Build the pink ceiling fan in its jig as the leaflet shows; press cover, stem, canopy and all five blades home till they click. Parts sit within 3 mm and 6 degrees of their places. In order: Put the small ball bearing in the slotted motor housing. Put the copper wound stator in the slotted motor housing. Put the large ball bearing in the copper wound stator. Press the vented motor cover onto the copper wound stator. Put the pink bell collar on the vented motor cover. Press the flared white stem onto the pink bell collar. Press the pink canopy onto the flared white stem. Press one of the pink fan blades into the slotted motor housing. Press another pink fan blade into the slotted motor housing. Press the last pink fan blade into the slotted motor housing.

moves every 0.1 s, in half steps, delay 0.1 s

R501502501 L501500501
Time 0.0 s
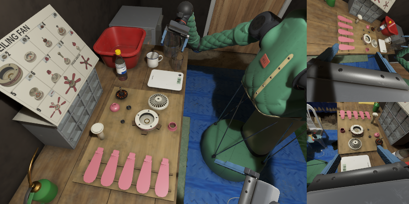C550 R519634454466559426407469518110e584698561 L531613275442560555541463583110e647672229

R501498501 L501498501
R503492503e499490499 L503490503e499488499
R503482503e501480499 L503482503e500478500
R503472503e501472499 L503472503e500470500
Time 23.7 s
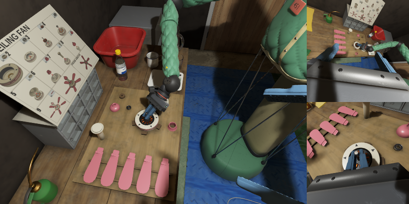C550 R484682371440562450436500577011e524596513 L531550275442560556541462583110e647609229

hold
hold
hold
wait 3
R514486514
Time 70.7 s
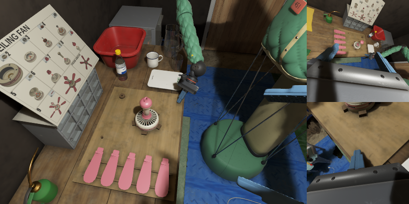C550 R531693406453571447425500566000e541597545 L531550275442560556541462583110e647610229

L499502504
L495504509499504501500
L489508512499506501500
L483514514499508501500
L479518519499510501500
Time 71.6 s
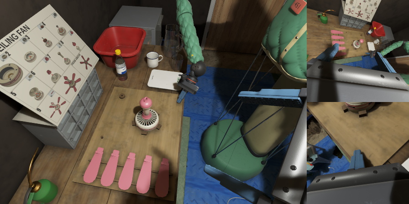C550 R531693406453570447425500566000e541598545 L523556280448561560551465579110e642609229

L461540538497520503500e472494501
L460542539496522504500e468494502
L457548545496522504500e465496505
L454552548496522504500e462494505
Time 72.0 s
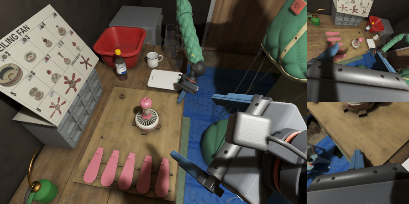C550 R531693406453571447425500566000e541598545 L515565288456561566563468571110e636608230

L456554549496524504500e462494505
L456560552494526506500e459492505
L457564553496526507500e458490506
L459566552496524507500e461490506
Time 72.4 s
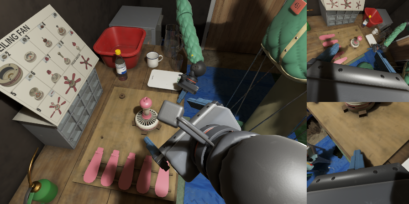C550 R531693406453571447425500566000e541598545 L505577298467562571576473559110e627607231

L460572553494524506500e458486506
L463574553493526507500e455482507
L466576550493526507500e458482506
L470580549493526507500e458482506
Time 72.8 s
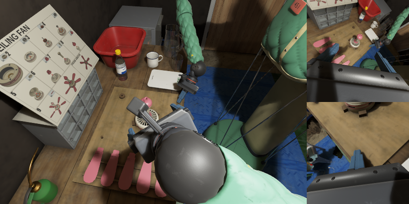C550 R531693406453571447425500566000e541598545 L496592309478563574587478544110e619604232

L473582543493524507500e458480506
L477582539493522507500e461478506
L481584534493522507500e461476506
L485582527493522507500e463476506
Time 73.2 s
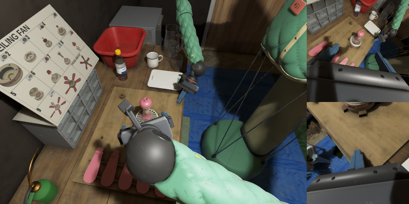C550 R531693406453571447425500566000e541598545 L489610318489566574595485528110e610599234

L486582520492520506500e462476508
L490578513492520506500e466474506
L495578509492518506500e469476506
L496574504492518506500e472476506
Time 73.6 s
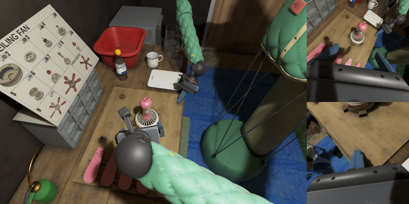C550 R531693406453571447425500566000e541598545 L486628323498570572599490512110e603594235

L499572499490518507500e473474505
L498566493490516507500e477474503
L503564489492514506500e476476505
L503558486493512504500e479478505
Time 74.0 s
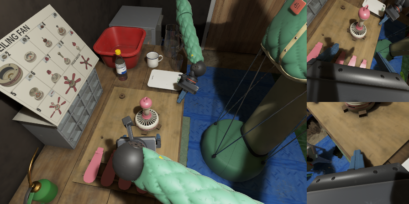C550 R531693406453571447425500566000e541598545 L485644322504574567600495500110e598588235

L504552484493512504500e477480506
L504548482492512503500e482480505
L504540482492510503500e485484505
L504534482494508503500e485486505
